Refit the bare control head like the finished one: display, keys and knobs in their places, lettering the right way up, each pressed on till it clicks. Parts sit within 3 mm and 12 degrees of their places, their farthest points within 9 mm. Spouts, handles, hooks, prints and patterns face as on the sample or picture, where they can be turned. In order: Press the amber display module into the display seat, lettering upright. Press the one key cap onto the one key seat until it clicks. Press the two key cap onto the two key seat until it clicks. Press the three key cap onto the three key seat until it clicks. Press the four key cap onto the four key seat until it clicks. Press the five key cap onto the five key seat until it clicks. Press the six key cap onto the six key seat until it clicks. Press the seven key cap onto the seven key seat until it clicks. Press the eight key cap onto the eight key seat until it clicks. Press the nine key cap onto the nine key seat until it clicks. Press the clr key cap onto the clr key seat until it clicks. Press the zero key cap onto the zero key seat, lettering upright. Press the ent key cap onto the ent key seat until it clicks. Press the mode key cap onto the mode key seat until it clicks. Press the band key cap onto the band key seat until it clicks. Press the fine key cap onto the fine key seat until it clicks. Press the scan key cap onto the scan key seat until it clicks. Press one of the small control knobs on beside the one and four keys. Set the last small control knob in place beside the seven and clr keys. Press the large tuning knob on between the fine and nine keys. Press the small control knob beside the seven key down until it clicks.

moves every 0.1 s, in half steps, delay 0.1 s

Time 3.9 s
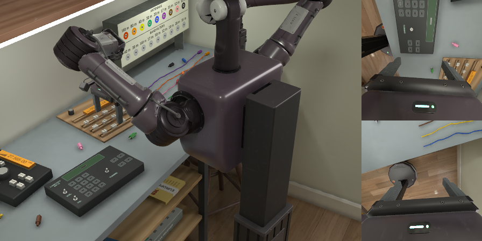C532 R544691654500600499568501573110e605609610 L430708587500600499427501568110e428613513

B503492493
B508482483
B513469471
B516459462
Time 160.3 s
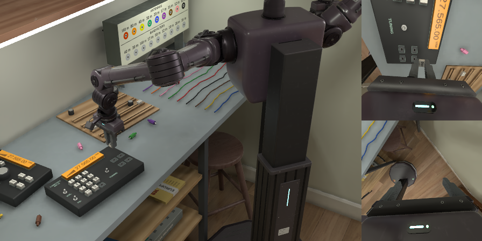C532 R643681709500600500595500532110e676599642 L428737583498599514423489563015e483637533

L489508376489500500500e516482498
L490508384489500498500e505484502
L491508398489500498500e499492503
L493508426489500498500e493494505
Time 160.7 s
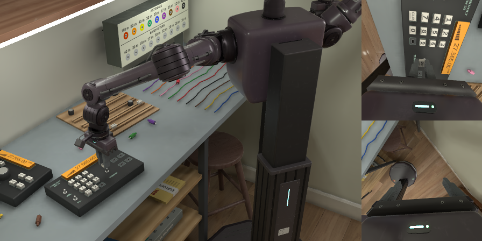C532 R643681709500600500595500532110e676599642 L425740553500600506423496563015e487633533

L497506448491500499500
L499510470494500500500
L501514487
L501512497
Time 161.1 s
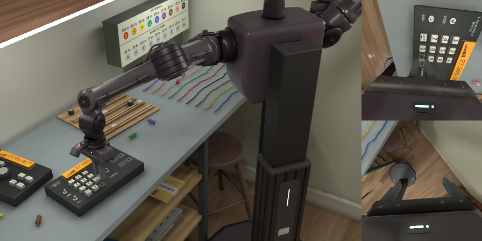C532 R643681709500600500595500532110e676599642 L424742543500600501423500563015e486632533

L502508499
hold
L500500500
hold
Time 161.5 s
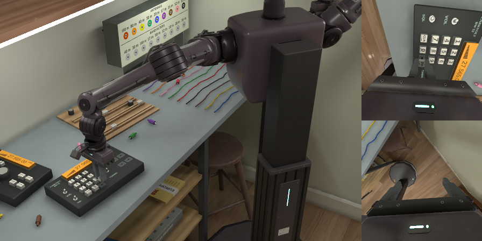C532 R643681709500600500595500532110e676599642 L424744543500600500423500563015e485633533

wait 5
L501500497
L501504497500498500500
L502510499
L502514499
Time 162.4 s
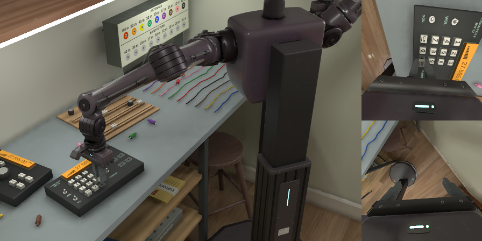C532 R643681709500600500595500532110e676599642 L423744543500600500422500563015e485634533

L502514499
L500512500
L500512500
L502514499
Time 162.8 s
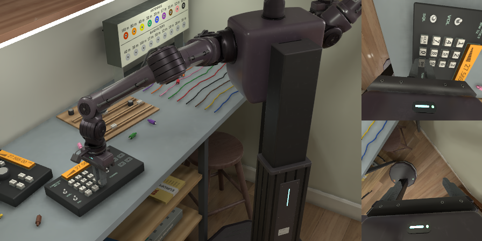C532 R643681709500600500595500532110e676599642 L423747543500600501422500563015e484635534

L504516499
L502518499
L502522499
hold
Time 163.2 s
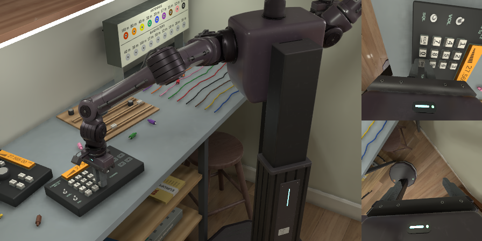C532 R643681709500600500595500532110e676599642 L423749543500600500422499563015e483636534

L502522499
hold
hold
hold
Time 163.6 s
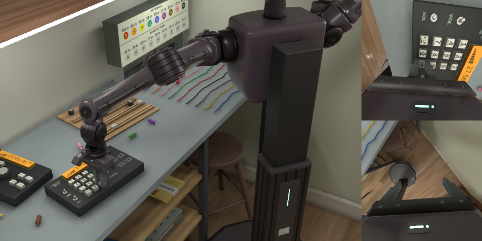C532 R643682709500600500595500532110e676599642 L423750543499600500422499563015e483637534

L502512499
L502508499
L502504499500500500500
L502500499500500500510
L502500499500500500505
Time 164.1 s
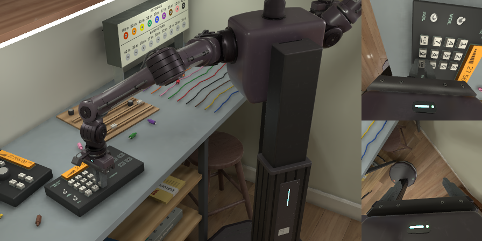C532 R643682709500600500595500532110e676600642 L423750543500600500422500563015e483636534

hold
hold
hold
hold
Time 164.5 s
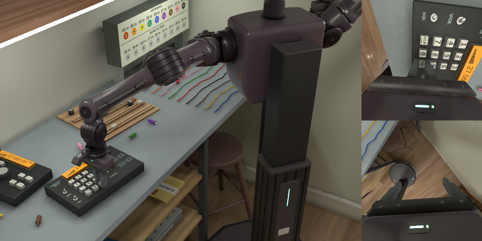C532 R643681709500600500595500532110e676599642 L423750543499600500422499563020e483636534

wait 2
L502494499
L502488499
L501478502
L499468509501500502503e513494495
